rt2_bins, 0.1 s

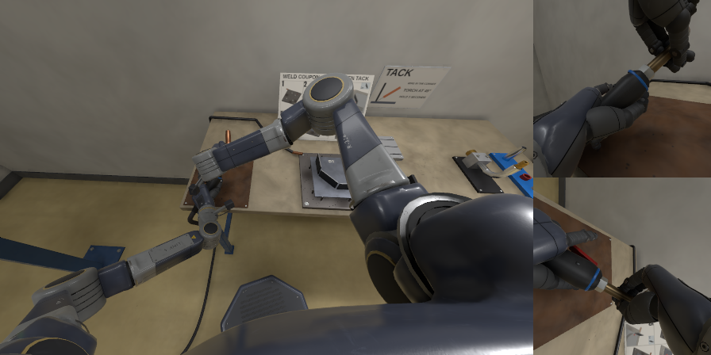R 566 -19 126, 24 -52 -82, 91 42 0, 0, tips 18 50 120, 25 55 126, 6 46 121, -10 43 56, -22 42 51. L 552 68 18, 68 -34 -66, -72 -48 -50, 5, tips 76 -62 95, 24 -130 110, 5 -33 73, -9 -29 70, -18 -28 82. Base. Camera 105 -20 648, 55 -17 -81, -29 -96 0

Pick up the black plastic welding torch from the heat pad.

0 128 129 128 127 128 128 255 128 128 128 128 128 128 128 128 128 128 128 128 128 128 128 128 128 128 128 128 128 255 127 127 128 128 128 128 128 128 128 128 128 128 128 128 128 128 128 128
